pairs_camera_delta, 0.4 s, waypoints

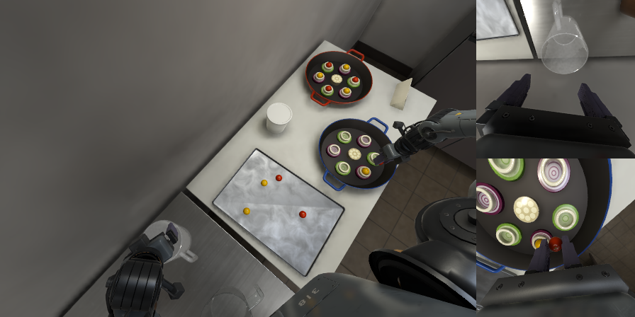R 577 8 864, 0 37 93, 98 -17 7, 27. L -219 216 562, -24 1 97, -82 54 -21, 94. Base. Head -35 69. Camera 1894, 0 -37 -93

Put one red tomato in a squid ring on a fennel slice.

R: position x=+24 y=-20 z=+14 rotation rx=+0.0 ry=+0.1 rz=+0.0 grip=-2 | L: position x=+0 y=+0 z=+0 | base forward=+0 left=+0 turn_left=+0.0 | head pan=+0.1 tilt=+0.0
